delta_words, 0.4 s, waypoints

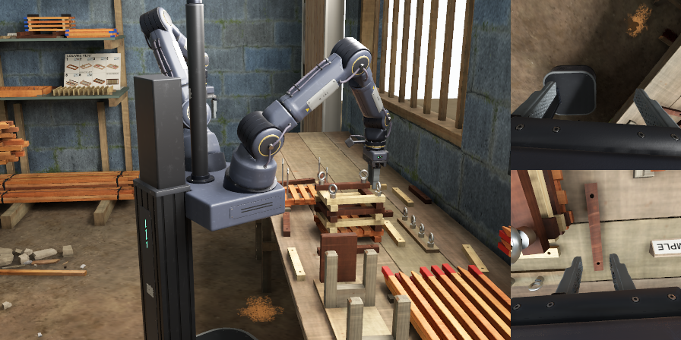R 394 550 1807, 0 100 0, -11 0 99, 38. L -226 389 2223, 1 100 0, 88 -1 48, 110. Base. Camera 670, 0 27 96, 100 1 0

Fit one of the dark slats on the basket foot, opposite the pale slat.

R right 4 down 101 away 1 L right 0 B500500500
